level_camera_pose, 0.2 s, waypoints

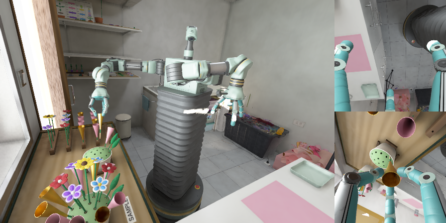R -351 358 815, 13 85 -50, 89 13 44, 30, tips 0 -22 146, 20 12 146, -21 12 147. L 323 266 699, 0 100 0, -79 0 61, 142, tips 0 82 147, 71 -41 147, -71 -41 147. Base. Camera 591, 3 36 93, 100 -8 0
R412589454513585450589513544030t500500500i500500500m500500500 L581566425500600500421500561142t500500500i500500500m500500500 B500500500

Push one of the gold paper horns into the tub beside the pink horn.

R414593448514583446589513543016t500501499i498499499m503498499 L581566424500600500421500561142
